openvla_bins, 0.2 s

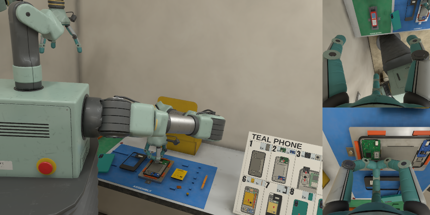R -25 241 1253, -7 94 34, -76 16 -62, 0, tips 0 -7 133, 7 4 133, -7 4 133. L -410 -237 1094, -8 94 33, 99 5 9, 142, tips 0 82 147, 71 -41 147, -71 -41 147. Base. Camera 666, 7 -94 -33

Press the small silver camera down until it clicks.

127 133 130 128 128 128 9 128 139 118 114 120 112 142 120 112 128 128 128 128 128 128 255 128 128 128 128 128 128 128 128 128 128 128 128
